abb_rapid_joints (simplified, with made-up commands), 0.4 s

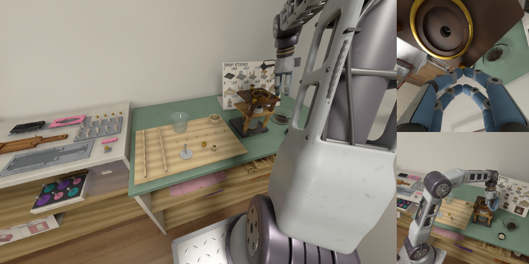R joints 34 26 86 -18 74 23, 733 -376 1040, -23 -21 -95, 64 -77 1, 0, tips 18 -6 147, 18 9 147, -18 5 147, -18 -7 146. Torso joints 336. Head -18 43. Camera 314 165 1314, 70 -23 -68, -31 -95 0
MoveAbsJ [33.6,25.8,86.1,-18.4,73.6,22.6], v10, fine, tool0;
g_MoveTo 0.0;
Set_thumb [17.7,-6.2,146.6];
Set_index [18.4,8.8,147.1];
Set_middle [-18.4,4.6,146.5];
Set_ring [-18.4,-7.0,146.5];
Set_torso [336.1];
Set_head [-18.1,42.7];

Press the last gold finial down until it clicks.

MoveAbsJ [33.5,26.2,85.7,-18.9,74.6,22.7], v10, fine, tool0;
Set_thumb [18.2,2.5,143.3];
Set_index [18.4,-4.7,142.3];
Set_middle [-18.4,-4.6,142.1];
Set_ring [-18.4,1.3,142.7];
Set_head [-18.3,42.6];
